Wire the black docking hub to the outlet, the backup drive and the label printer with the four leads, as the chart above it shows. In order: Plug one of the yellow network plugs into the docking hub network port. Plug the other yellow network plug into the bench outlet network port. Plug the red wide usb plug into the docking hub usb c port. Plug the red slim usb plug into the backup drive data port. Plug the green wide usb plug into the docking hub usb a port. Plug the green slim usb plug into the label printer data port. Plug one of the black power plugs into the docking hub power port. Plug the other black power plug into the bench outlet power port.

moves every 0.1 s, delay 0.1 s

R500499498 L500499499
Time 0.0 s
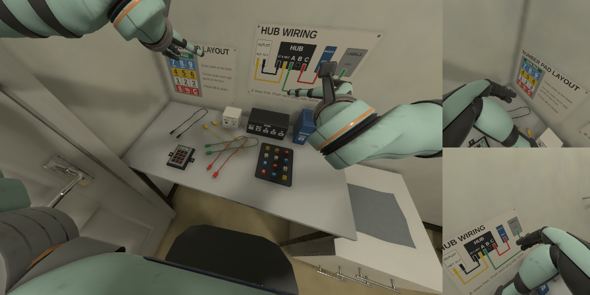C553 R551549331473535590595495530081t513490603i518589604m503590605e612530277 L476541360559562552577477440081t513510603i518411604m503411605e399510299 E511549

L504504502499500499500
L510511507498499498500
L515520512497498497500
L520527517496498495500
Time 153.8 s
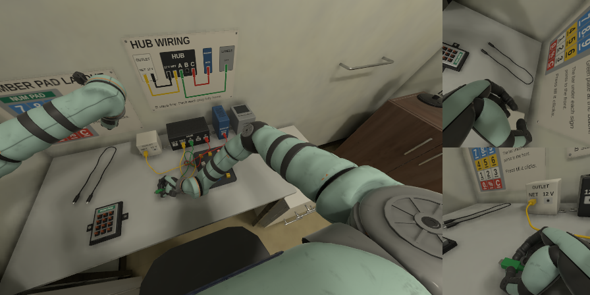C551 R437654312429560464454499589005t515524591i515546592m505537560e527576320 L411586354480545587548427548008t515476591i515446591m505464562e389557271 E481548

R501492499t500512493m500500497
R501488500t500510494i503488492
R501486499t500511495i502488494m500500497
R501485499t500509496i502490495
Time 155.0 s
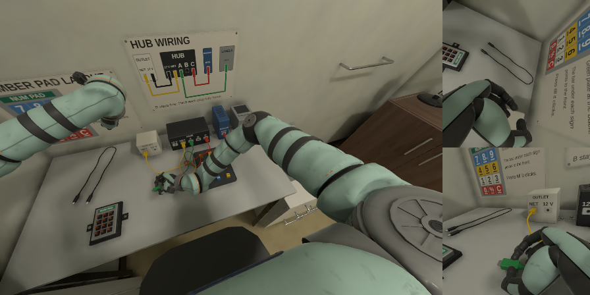C551 R437646313429560464454500589004t514525591i517546593m505537553e528569323 L411586354480545587548427548008t515476591i515446591m505464562e389557271 E481548

R508479514
R511476519500501500500
R516475527500502500500
R520478535500503500500
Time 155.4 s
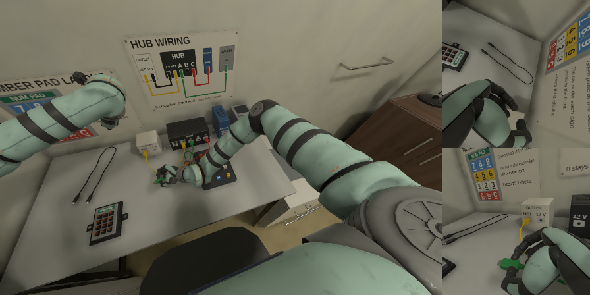C551 R441637320428560465456500590004t514525591i517546593m505537553e534559328 L411586354480545587548427548008t515476591i515446591m505464562e389557271 E481548

R523487539500505500500
R525494541500507500500
R528498540500509500500e526501504
R530498538500510500500e525501503
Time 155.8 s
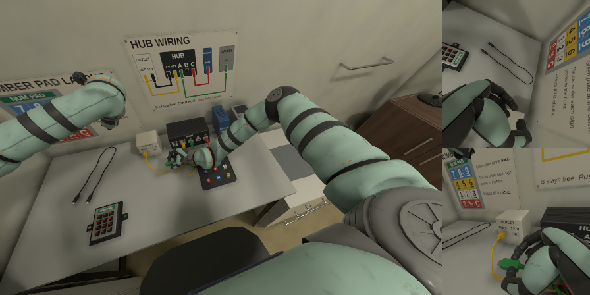C551 R451633338426560471464500593005t514525591i517546593m505537553e545556330 L411586354480545587548427548008t515476591i515446591m505464562e389557271 E481548

R533498535500512499500e524498502
R536499531499514499500e523497501
R540499527499515500500e523496500
R542498524500516500500e524496499
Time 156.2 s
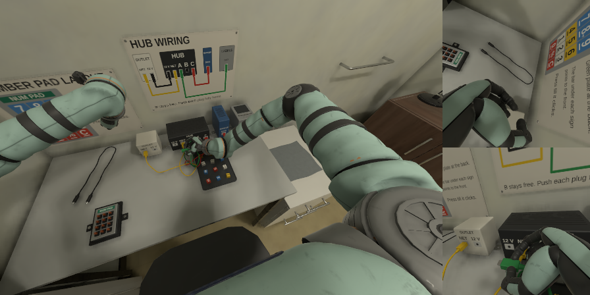C551 R466633354422560485482502598005t514525591i517546593m505537553e556554331 L411586354480545587548427548008t515476591i515446591m505464562e389557271 E481548

R542499520500517499500t501508496i501490494
R541499516500517499500t501510495i501489493
R539499513500517500500t501511494i503487492
R537499512499517500500t500513493i503486491
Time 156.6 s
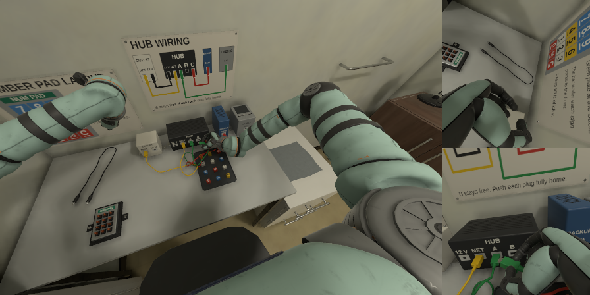C551 R485633364421561505508502600005t515525592i515546593m505537553e566552330 L411586354480545587548427548008t515476591i515446591m505464562e389558271 E481548

R535498512499517500500t500512494i503487492
R533498511500518499500t499510495i502489493
R532499510500518499500t499509496i502490494
R531499510499517500500t499508496
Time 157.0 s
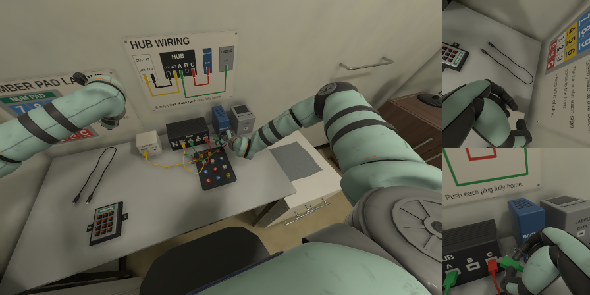C551 R500633370425561526535503594005t515525591i516546593m505537553e573552328 L411586354480545587548427548008t515476591i515446591m505464562e389558271 E481548

R529498509499517500500
R528498509500517500500
R524499508500516500500t501510495i501489493
R521499507500514499500t500508496i500490494
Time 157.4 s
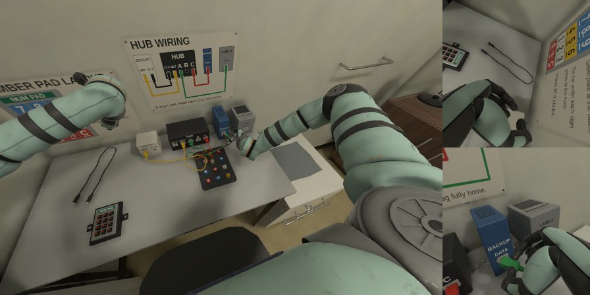C551 R514633375434561543557504582005t514525591i517546593m505537553e577553327 L411586354480545587548427548008t515476591i515446591m505464562e389558271 E481548

R517498505500511499500
R512498503500509500500
R506499501i498491495
R502499500i497492495
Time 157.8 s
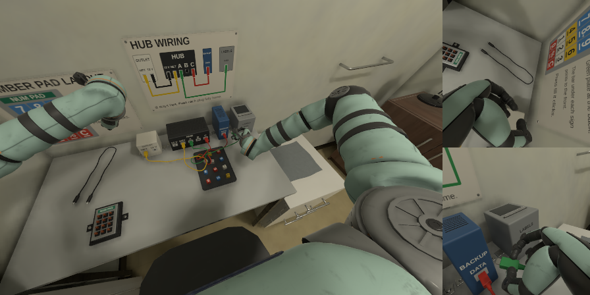C551 R520633378442562553570505572004t513525591i520545593m505537553e578553327 L411586354480545587548427548008t515476591i515446591m505464562e389558271 E481548

hold
hold
hold
Ri502490494
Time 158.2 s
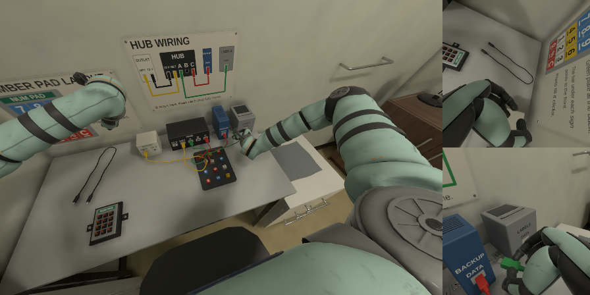C551 R521633378442562553570504572005t513525591i515547594m505537553e578553327 L411586354480545587548427548008t515476591i515446591m505464562e389558271 E481548

hold
R499498499
hold
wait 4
R506498501499505500500
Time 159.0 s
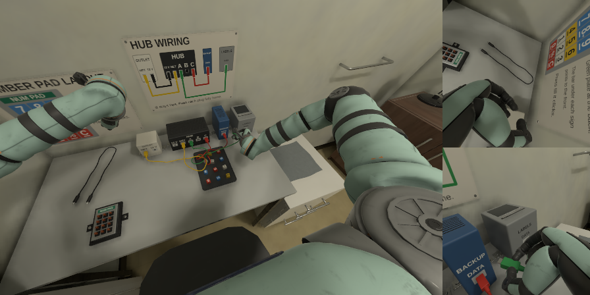C551 R520633378442562553570504572005t513525591i515547594m505537553e578553327 L411586354480545587548427548008t515476591i515446591m505464562e389558271 E481548

R513498503499509500500
R517499505500512500500
R520500507500515500500
R520501508500516500500
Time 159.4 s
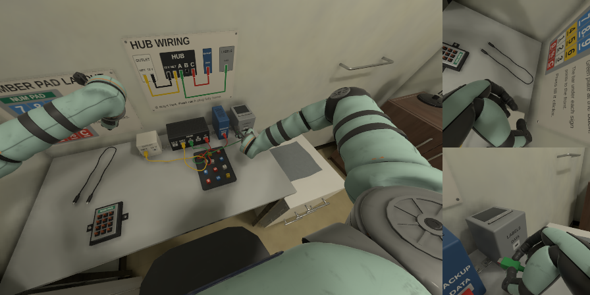C551 R528634381452562562581505558005t514525591i515546593m505537553e578554327 L411586354480545587548427548008t515476591i515446591m505464562e389558271 E481548

R519503509500515500500t500509495i502489493
R517507509499514500500t501511495i503487492
R516511509499514500500t501512494i503486491
R513514509500513500500t501513493i502485490
